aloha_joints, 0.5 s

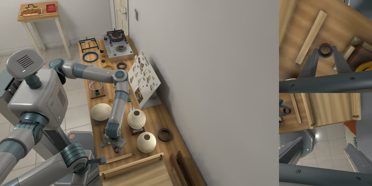R joints -6 118 23 121 -58 88 -142, 409 -429 324, 0 0 -100, 0 -100 0, 128. L joints 91 -6 -101 92 90 -78 155, 482 -173 41, 1 0 -100, -83 55 -1, 40. Torso joints 675. Base. Camera 619 -641 1166, 0 65 -76, 100 2 2
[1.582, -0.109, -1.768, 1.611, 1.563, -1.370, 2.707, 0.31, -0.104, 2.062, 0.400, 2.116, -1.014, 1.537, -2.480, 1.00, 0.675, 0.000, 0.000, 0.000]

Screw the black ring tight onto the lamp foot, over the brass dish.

[1.725, 0.014, -1.641, 1.804, 1.705, -1.470, 2.633, 0.26, -0.105, 2.062, 0.400, 2.118, -1.015, 1.535, -2.478, 1.00, 0.676, 0.000, 0.000, 0.000]
